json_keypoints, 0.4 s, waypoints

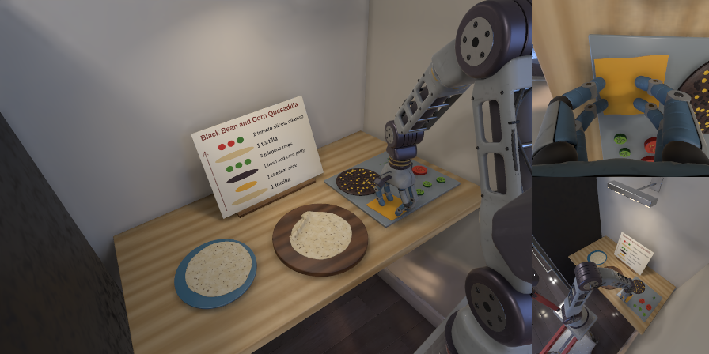R 676 -212 26, 0 0 -100, 100 -7 0, 40, tips 18 -28 146, 18 28 147, -18 28 147, -18 -28 146. Camera 261 474 698, 71 -42 -57, -58 -80 -14
{"arm": {"points": [676.0, -212.7, 146.2, 645.6, -210.0, 26.3, 705.9, -214.5, 26.1], "thumb": [18.3, -28.1, 146.4], "index": [18.4, 28.3, 146.9], "middle": [-18.4, 27.8, 146.6], "ring": [-18.4, -27.7, 146.5]}}

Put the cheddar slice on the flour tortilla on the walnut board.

{"arm": {"points": [677.8, -212.5, 141.9, 651.1, -210.1, 21.9, 704.5, -214.2, 21.9], "thumb": [18.2, -23.8, 146.3], "index": [18.4, 23.3, 146.2], "middle": [-18.4, 22.8, 146.1], "ring": [-18.4, -23.8, 146.0]}}
